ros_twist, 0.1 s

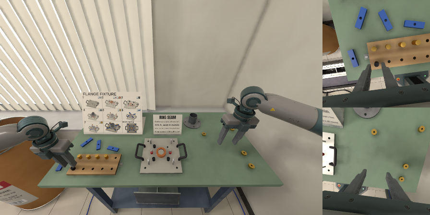R 488 -337 297, 0 0 -100, 0 -100 0, 66. L 416 462 213, 0 0 -100, 1 -100 0, 34. Base. Head 0 35. Camera 142 1 759, 81 0 -58, 0 -100 0

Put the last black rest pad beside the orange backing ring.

right_twist: {linear: {x: 0.000, y: 0.000, z: 0.000}, angular: {x: 0.00, y: 0.00, z: 0.00}}
right_gripper: {position: 0.066}
left_twist: {linear: {x: -0.001, y: -0.003, z: -0.046}, angular: {x: 0.00, y: 0.00, z: 0.00}}
left_gripper: {position: 0.034}
cmd_vel: {linear: {x: 0.000, y: 0.000}, angular: {z: 0.00}}
head: {pan: 0.00, tilt: 0.00}
